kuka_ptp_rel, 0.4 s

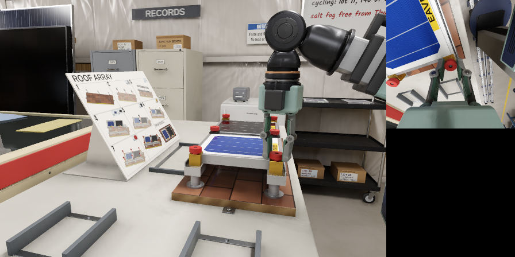R joints -96 111 8 8 0 -111 -74, 2 440 992, 0 0 -100, -16 -99 0, 26. Torso joints 557. Base. Camera -542 378 1157, 89 41 -22, 42 -91 0

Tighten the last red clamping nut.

PTP_REL {A1 0.07, A2 0.00, A3 -0.2, A4 -0.2, A5 -0.01, A6 0.05, A7 44.65}
GRIP(16.8)
